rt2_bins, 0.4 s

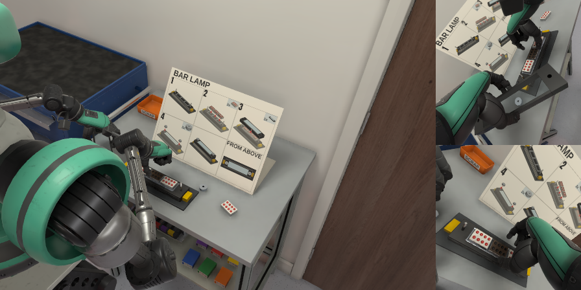R 426 -3 79, 0 0 -100, 100 0 0, 27, tips 15 18 124, 15 76 126, 6 44 74, -10 40 66, -22 39 60. L 389 178 111, 1 0 -100, -78 63 -1, 47, tips 16 -16 125, 24 -78 125, 7 -78 125, -10 -43 56, -22 -42 51. Base. Camera -199 -571 939, 65 36 -67, 52 -85 5

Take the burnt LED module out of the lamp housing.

0 129 128 112 128 128 128 184 128 128 128 128 128 128 128 128 128 128 128 128 128 128 128 128 128 128 128 128 128 168 128 128 128 128 128 128 128 128 128 128 128 128 128 128 128 128 128 128
